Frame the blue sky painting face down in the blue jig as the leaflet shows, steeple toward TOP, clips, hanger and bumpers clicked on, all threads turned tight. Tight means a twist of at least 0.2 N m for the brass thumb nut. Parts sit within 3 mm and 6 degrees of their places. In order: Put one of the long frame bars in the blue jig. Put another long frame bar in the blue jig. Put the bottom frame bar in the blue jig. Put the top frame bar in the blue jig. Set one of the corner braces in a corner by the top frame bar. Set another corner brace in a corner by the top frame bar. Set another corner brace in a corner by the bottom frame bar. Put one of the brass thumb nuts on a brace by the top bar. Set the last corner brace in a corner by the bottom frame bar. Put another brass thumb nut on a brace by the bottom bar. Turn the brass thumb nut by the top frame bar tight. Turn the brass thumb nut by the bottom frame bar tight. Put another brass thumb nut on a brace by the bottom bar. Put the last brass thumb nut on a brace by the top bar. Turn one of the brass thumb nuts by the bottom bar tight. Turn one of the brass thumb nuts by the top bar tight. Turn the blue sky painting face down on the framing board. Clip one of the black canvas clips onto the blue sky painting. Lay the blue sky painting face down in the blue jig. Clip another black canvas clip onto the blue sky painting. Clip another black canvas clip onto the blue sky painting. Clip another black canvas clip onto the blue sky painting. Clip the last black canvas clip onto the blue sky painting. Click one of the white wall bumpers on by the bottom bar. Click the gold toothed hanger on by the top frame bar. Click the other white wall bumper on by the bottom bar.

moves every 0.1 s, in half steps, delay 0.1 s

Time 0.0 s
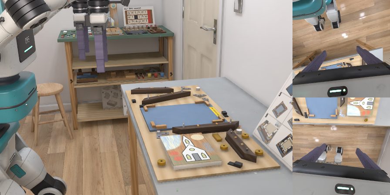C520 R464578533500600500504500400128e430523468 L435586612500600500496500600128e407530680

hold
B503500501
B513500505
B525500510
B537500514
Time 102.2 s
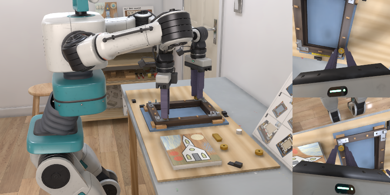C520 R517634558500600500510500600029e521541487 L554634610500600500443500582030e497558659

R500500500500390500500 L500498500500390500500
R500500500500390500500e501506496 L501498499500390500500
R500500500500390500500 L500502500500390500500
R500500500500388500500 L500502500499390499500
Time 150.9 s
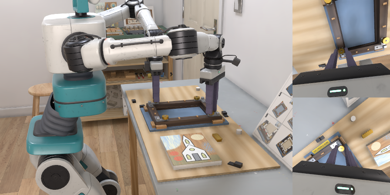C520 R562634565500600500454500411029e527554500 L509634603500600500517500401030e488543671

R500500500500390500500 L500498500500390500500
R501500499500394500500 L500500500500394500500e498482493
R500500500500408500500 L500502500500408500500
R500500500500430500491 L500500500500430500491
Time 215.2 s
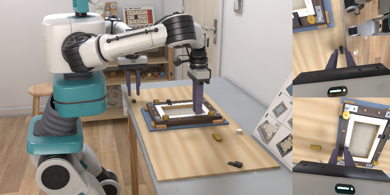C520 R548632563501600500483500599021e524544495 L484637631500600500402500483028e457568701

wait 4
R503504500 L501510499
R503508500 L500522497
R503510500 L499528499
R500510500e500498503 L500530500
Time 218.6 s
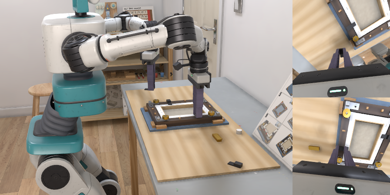C520 R548636563501600500484500599021e524545496 L506628622500600500484500401015e475562690

L563502475501400499500e536498466
L563500475501400499500e536500460
L563500475500398497500e533502463
L562500476500398497500e531498460
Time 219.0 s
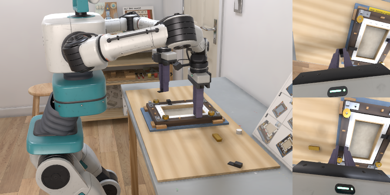C520 R548636563501600500484500599021e524545496 L520628616499600500557500418015e484562681

L563500475500400500500
L566504475500400500500
L563508475500406497500
L544512484500432497500
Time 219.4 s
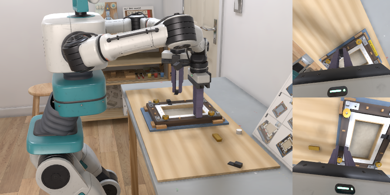C520 R548636563501600500484500599021e524545496 L534628611499600500598501480015e491562671

L521518493499460499500
L508520497500480500500
L503516500500494500500
L500510500
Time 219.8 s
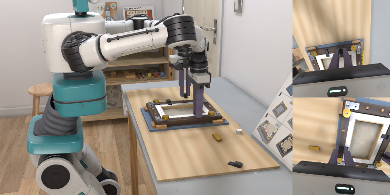C520 R548636563501600500484500599021e524545496 L540632608500600500599500517015e493564667

hold
hold
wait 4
R500510500 L500504500
R500518500 L501508501
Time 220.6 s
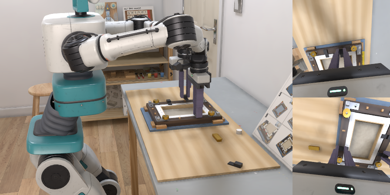C520 R548636563501600500484500599021e524545496 L540633608500600500599500516015e493564667

R500524500 L501512501500498500500
R500528500 L501512501
R500532500 L503512500
R500534500 L503512500
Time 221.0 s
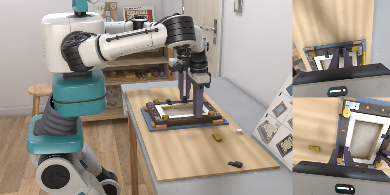C520 R548637563501600500484500599021e525545496 L540635608500600500598500517015e493565667

L503512500
R500532500 L504512501
R500524500 L504514501
R500516500
R500510500
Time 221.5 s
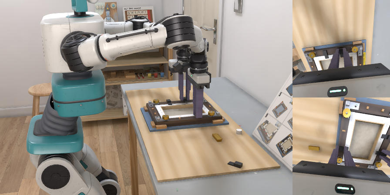C520 R548637563501600500484500599021e525545496 L540636608500600500598500517015e493566667

R500504500
R500502500
L501512501
hold
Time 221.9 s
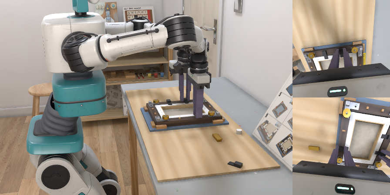C520 R548637563501600500484500599021e525545496 L540637608500600500599500517015e493567667

hold
hold
L500504500
hold
hold
R500502500500500500511
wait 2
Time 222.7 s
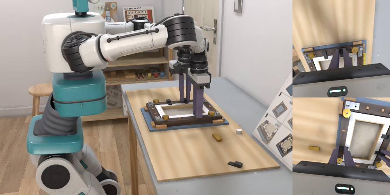C520 R548637563501600500484500599021e525545496 L540637608500600500598500517015e493566667

hold
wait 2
R501492501 L500508500
R501476501 L500512500
R505464483500486500496 L500518500
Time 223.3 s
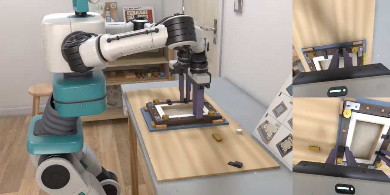C520 R548636563501600500484500599032e524545496 L540637608500600500598500517015e493566667

R512466453500462500500 L500524500
R522476426500438500500 L500528500
R527490403499420501500 L500532500
R532500392499410501500 L500534500
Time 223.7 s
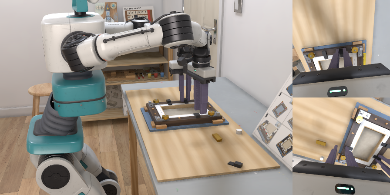C520 R550629554501600500459500591032e521543487 L540637608500600500598500517015e493567666

R531504388499406501500
R531504388499406501500e462512436 L500528500
R531502391499406501500 L500520500
R531500391499406501500 L500512500
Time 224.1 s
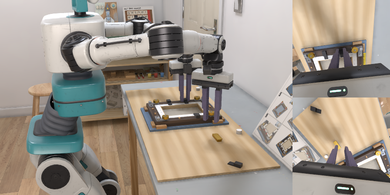C520 R556629530500600501410500544028e513547470 L541637608500600500598500517015e493567666

R531502388497404500500 L500506500
R529502389497404500500 L500502500
R529500389497406500500
R528504396499410499500
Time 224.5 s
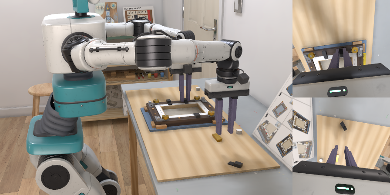C520 R563629505500600500403500474028e505552459 L541637608500600500598500517015e493567667

R524512406499416499500e480508481
R517522430497438500500
R511534466497470500500
R504536490
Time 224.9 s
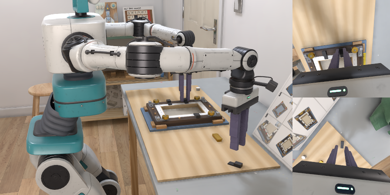C520 R568631485500600500434500425028e500554454 L541637608500600500598500517015e493567667

R501526499
R500516500
hold
hold
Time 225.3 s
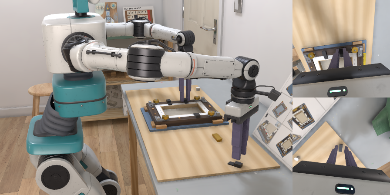C520 R568637484500600499437499423028e501556454 L541637608500600500598500517015e493567667

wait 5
L500502500500500500511
hold
hold
hold
hold
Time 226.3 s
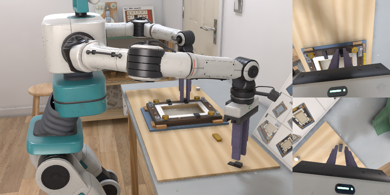C520 R568637484500600499437499423028e501556454 L541637608500600500598500517015e493567667

hold
R500506500 L500490500
R499516501501498501500 L500472500
R500526503 L509460520500508500506
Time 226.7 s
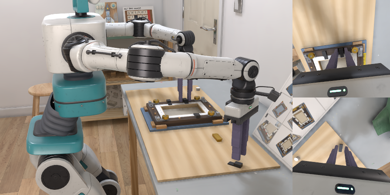C520 R568637484500600499437499423028e501556454 L540636608500600500598500517026e493567667

R500530503503498500500 L521462553500524500500
R500528503 L531476586500538500500
R501520501 L540488605500546500500
R501512501 L546498617500550500500
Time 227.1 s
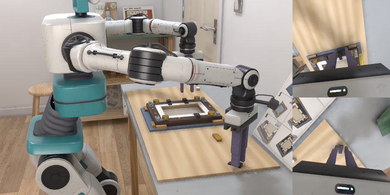C520 R568643485500600501438500422028e502558455 L544629619500600500600500501032e491563672

R500506500 L546502620500554500500
L546502620501554499500
L546500620501552499500
L544502615501552499500
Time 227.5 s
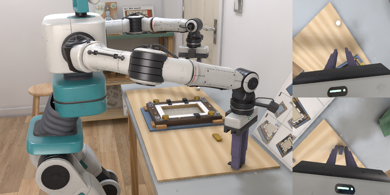C520 R568645485500600501438500422028e502558455 L554629645500600500593500463032e487563677

L541508607501550499500
L532520579501538499500
L518536539501520499500
L507538513
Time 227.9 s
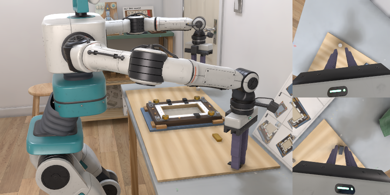C520 R568645485500600501438500422028e502558455 L563631667500600499575500434032e488564675

L503530503
R500500500500500500472 L501516501
hold
hold
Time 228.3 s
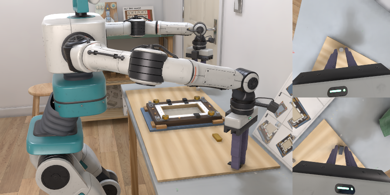C520 R568645485500600501438500422028e502558455 L564637669500600500573500432032e489567674

hold
hold
hold
hold
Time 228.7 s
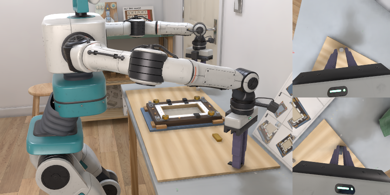C520 R568645485500600501438500422015e502558455 L564637669500600500573500432032e489567675

hold
R500480500 L499510496501500501500
R500458500 L497520494
R497436506 L499526496
R490424516 L499528499
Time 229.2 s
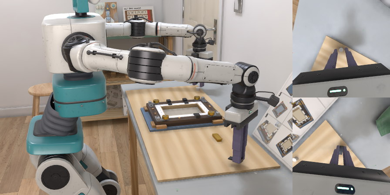C520 R568639485500600501438500422015e501557455 L563640668499600500573501432032e489568674

R477440544499512501500e493476499 L500522500
R462468574499524501500e503480506 L499516501
R451490597499528501500e511488511 L500508500
R446498607501530501500e517488517
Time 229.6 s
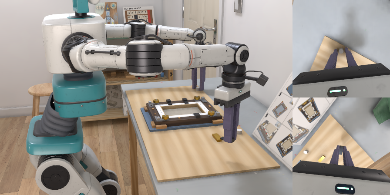C520 R562628497500600500429500430015e500553454 L563644668499600500573501432032e489570674

R444502613503532500500e524484527
R442500614503532500500
R444500613501532501500
R442500611501532501500
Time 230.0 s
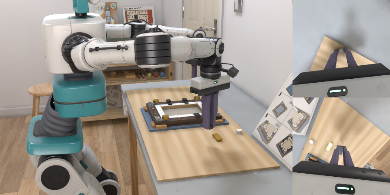C520 R550628521500600500415500448015e505550460 L563644668500600500573501432032e489570674

R444500613501532501500
R444500613503532500500e545482571
R444502613503532500500e542478577
R446504604503530500500e538482584
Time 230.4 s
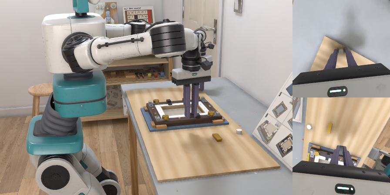C520 R537628546500600500405500470015e515546473 L563644668500600500573501432032e489570674

R460512576501522501500
R478520543501512501500
R492520517503506500500
R499518504 L500500500500500500468
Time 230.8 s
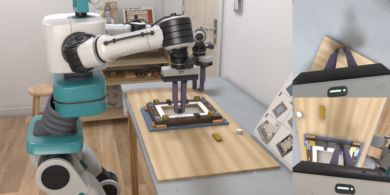C520 R530631560500600500401500483015e522544488 L563644668500600500573501432032e489570674

R500510500500500500500
R501504499
hold
hold
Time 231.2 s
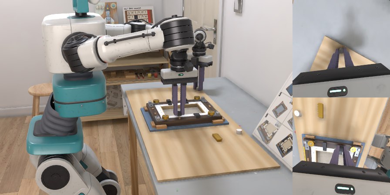C520 R530633561500600501401500483015e522545488 L563644668500600500573500432019e489570674

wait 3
R503502500500502500500
R504506501
R501508501
R500510500
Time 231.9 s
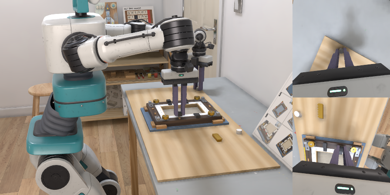C520 R530634561500600501401500484015e522546488 L563644668500600500573501432019e489570674

R500510500
R500510500
R500510500
R500510500
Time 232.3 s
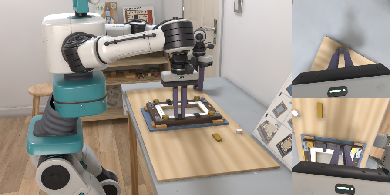C520 R530636560500600500401500484015e523547489 L563644668500600500573501432019e489570674

R500508500
hold
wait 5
R500512500
R500518500
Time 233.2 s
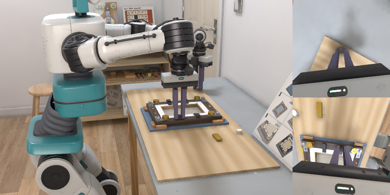C520 R530637561500600501401500484015e523547489 L563644668500600500573501432019e489570674

R500522500
R500528500
R500532500
R500532500
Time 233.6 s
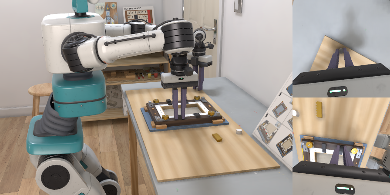C520 R530637561500600501401501484015e523547489 L563644668500600500573500432019e489570674

hold
hold
R500524500
R500516500
R500508500
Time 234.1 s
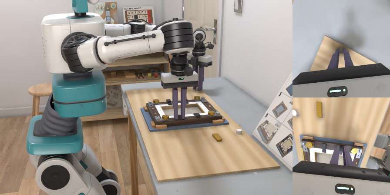C520 R530637561500600501401500484015e523548489 L563644668500600500573500432019e489570674

R500502500
hold
hold
hold
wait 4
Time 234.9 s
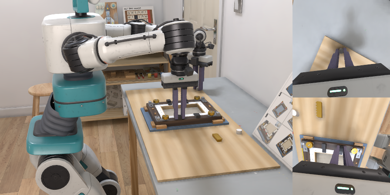C520 R530637561500600501401500484015e523548489 L563644668500600500573501432019e489570674

R500502500500500500511
hold
hold
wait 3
R500490500
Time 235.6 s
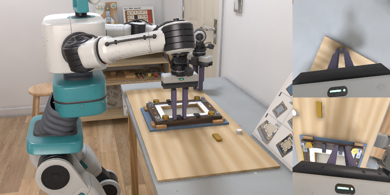C520 R530637561500600501401500484026e523548489 L563644668500600500573501432019e489570674

R500474500
R508462491500512500536
R522462480500534500500e487476482
R540472464500558500500
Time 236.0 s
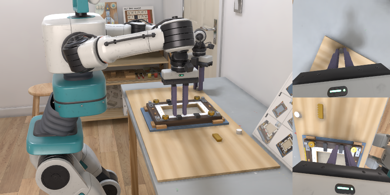C520 R531632560500600501401500488026e522546487 L563644668500600500573500432019e489570674

R556486448499578501500
R564496440499590501500
R564500440500592500500
R563502441500592500500e487500473
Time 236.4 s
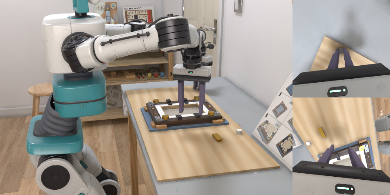C520 R542628550500600500409500542062e518544480 L563644668500600500573501432019e489570674

R564502440499592499500e490498482
R560504444499588499500e491504483
R554514450500580500500e496506490
R539524463500558500500e500506497
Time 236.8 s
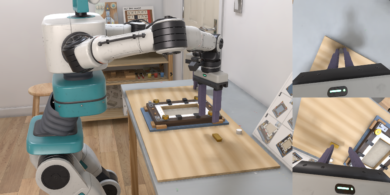C520 R556629537500600500457500590062e516545475 L563644668500600500573500432019e489570674

R520532483499528499500e504512501
R504534496
R503526500
R500514500
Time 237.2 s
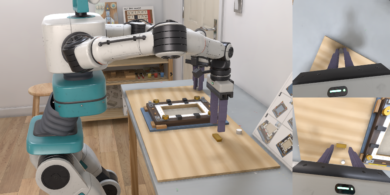C520 R561635532500600500483500599062e516547475 L563644668500600500573501432019e489570674

hold
hold
R500500500
hold
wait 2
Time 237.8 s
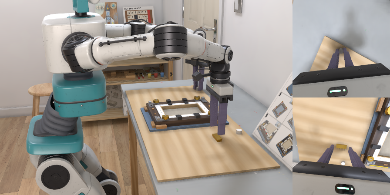C520 R561637532500600500482500598062e517548475 L563644668500600500573501432019e489570674

hold
R500510500
R500522500
R501530501
R501530501
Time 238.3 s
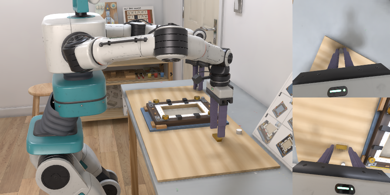C520 R561640532500600500482500598062e517549475 L563644668500600500573501432019e489570674

R499524501500498500500
R500518500
R500510500500500500500
hold
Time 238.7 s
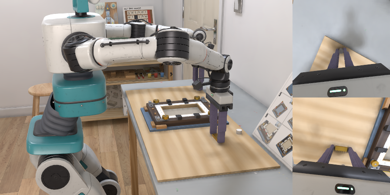C520 R561645532500600500482500598062e518551476 L563644668500600500573501432019e489570674

hold
R500500500500500500460
R500500500500500500460
R500500500500500500460
hold
R500500500500500500460
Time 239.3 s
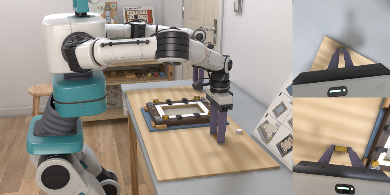C520 R561645532500600500482500598050e518551476 L563644668500600500573501432019e489570674

R500500500500500500490
R500500500500500500490
R500500500500500500490
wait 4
R500480500
R500458500
R500440503
